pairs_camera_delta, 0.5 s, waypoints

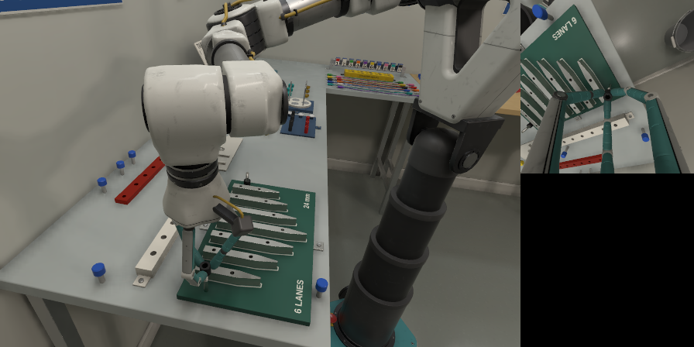R -90 152 492, -5 76 65, -94 18 -28, 12, tips 0 -12 198, 11 7 198, -10 6 198. Base. Camera 473, 7 -84 -54

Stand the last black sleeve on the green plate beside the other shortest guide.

position x=+0 y=+8 z=+7 rotation rx=-4.7 ry=-0.9 rz=+0.8 grip=-12 thumb thumb_x=+0 thumb_y=+8 thumb_z=-3 index index_x=-18 index_y=-8 index_z=-7 middle middle_x=+16 middle_y=-7 middle_z=-6 | base forward=+0 left=+0 turn_left=+0.0
